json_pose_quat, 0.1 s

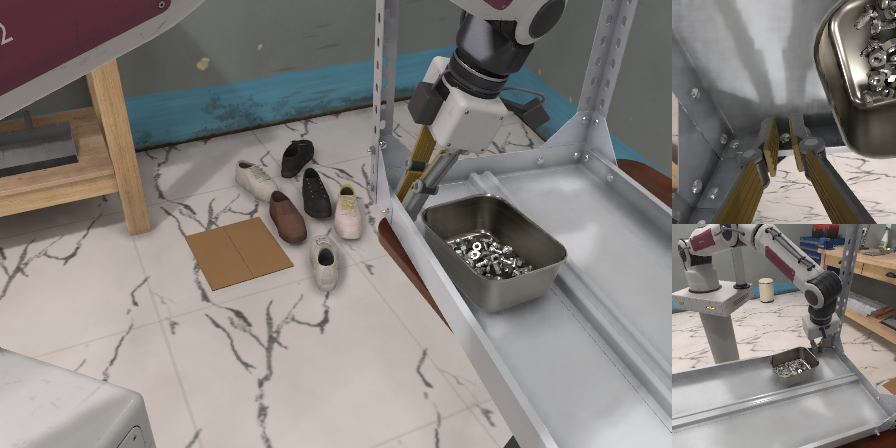R 207 642 771, -34 1 -94, 52 -83 -20, 13. Camera 351 -5 1194, -28 77 -57, 94 35 0
{"arm": {"position": [0.207, 0.642, 0.771], "rotation": [0.056, -0.942, -0.286, 0.164], "gripper": 0.013}}

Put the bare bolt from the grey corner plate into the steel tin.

{"arm": {"position": [0.204, 0.642, 0.767], "rotation": [0.054, -0.941, -0.285, 0.173]}}
